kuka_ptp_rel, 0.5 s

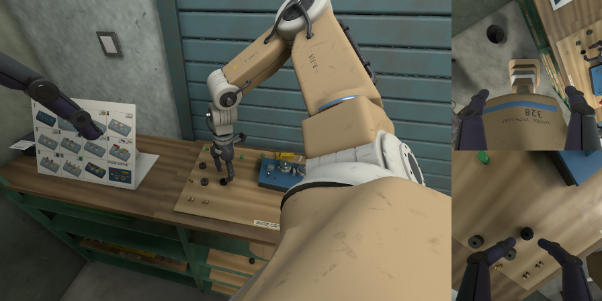R joints -44 132 17 114 -47 12 -15, 332 -425 66, 0 0 -100, -92 39 0, 37, tips 0 -27 146, 0 27 147. L joints 166 -19 -130 64 -2 92 -39, 280 -46 437, 0 0 -100, 0 -100 0, 126, tips 0 75 146, 0 -74 147. Torso joints 515. Base. Head -54 40. Camera 69 -72 544, 44 -62 -65, -81 -58 0

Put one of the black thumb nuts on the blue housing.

R: PTP_REL {A1 -7.03, A2 -0.27, A3 0.29, A4 -2.02, A5 4.18, A6 -4.10, A7 -0.75}
L: PTP_REL {A1 0.03, A2 0.03, A3 0.01, A4 0.05, A5 0.00, A6 -0.02, A7 0.00}
